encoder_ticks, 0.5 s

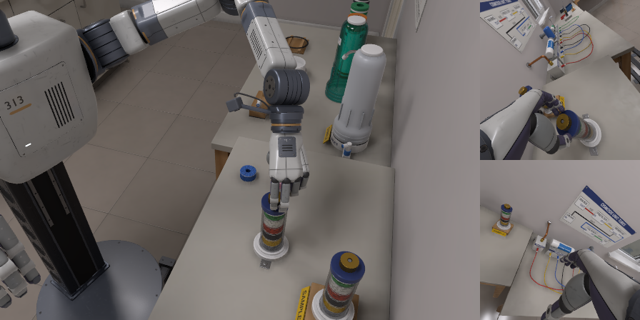R joints 120 60 -76 113 90 -98 52, 472 -257 416, 0 0 -100, 100 0 0, 96, tips 15 -12 123, 21 106 124, 4 106 125, -13 107 122, -28 104 102. L joints 120 47 -129 96 123 -38 -21, 589 190 186, 0 0 -100, -60 80 0, 43, tips 15 -17 124, 23 -76 126, 7 -76 126, -10 -40 66, -22 -40 59. Torso joints 672. Base. Camera 843 -304 800, -42 60 -68, 81 58 1
3409,2734,1184,3336,3068,928,2645,96,15,-12,123,21,106,124,4,106,125,-13,107,122,-28,104,102,3418,2579,585,3136,3445,1611,1805,43,15,-17,124,23,-76,126,7,-76,126,-10,-40,66,-22,-40,59,672,0,0,2048

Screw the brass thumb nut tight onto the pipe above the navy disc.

3408,2732,1183,3336,3067,928,2646,96,15,-12,123,21,106,124,4,106,125,-13,107,122,-28,104,102,3583,2455,372,3263,3054,1724,2620,44,15,-17,124,23,-76,126,7,-76,126,-10,-40,66,-21,-40,59,672,0,0,2048
